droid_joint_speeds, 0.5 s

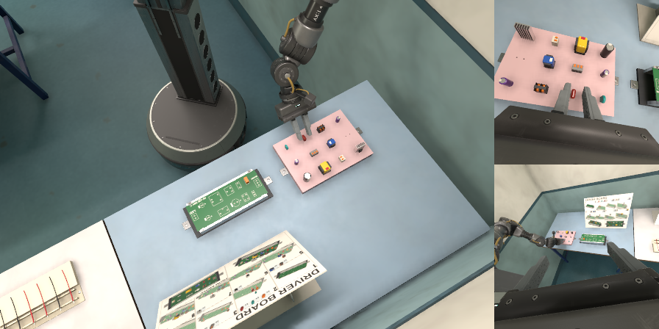R joints 154 18 -122 144 -5 -16 -26, 333 48 613, 28 78 -56, 92 -39 -9, 110. L joints -16 72 -50 101 21 -47 -77, 303 611 61, 48 44 -76, 67 -74 1, 23. Torso joints 921. Camera 787 626 1037, -33 -16 -93, -26 96 -7

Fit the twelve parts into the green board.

[0.00, 0.00, 0.00, 0.00, 0.00, 0.00, 0.00, 0.00, 0.03, -0.10, -0.01, -0.12, -0.01, 0.02, -0.03, 0.79, 0.000]
